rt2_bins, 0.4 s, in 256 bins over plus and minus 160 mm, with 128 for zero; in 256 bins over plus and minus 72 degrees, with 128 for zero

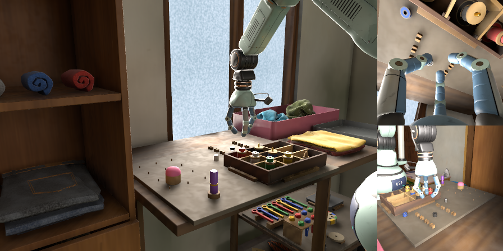R 469 -234 98, 0 0 -100, 36 93 0, 33, tips 0 -24 146, 22 12 146, -21 13 146. Base. Camera 1 731 366, 57 -79 -23, -81 -59 -2

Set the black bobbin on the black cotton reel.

0 161 111 98 128 128 128 194 128 128 128 128 128 128 128 128 128 128 128 128
